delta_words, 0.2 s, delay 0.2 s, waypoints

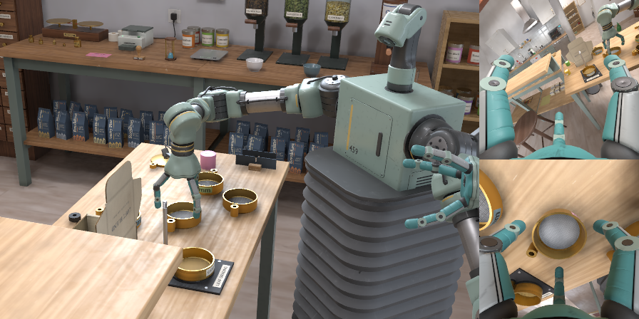R -125 746 1390, 0 100 0, 99 0 11, 116, tips 0 -65 147, 57 33 147, -57 33 147. L 339 456 971, -98 7 18, 19 4 98, 142, tips 0 82 147, 71 -41 147, -71 -41 147. Base. Camera 801, 2 40 92, 100 -4 0

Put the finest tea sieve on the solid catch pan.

R right 1 down 25 near 1 tipaway 0 close 12t500505500i494496500m504497500 L right 0 tipaway 0 B500500500
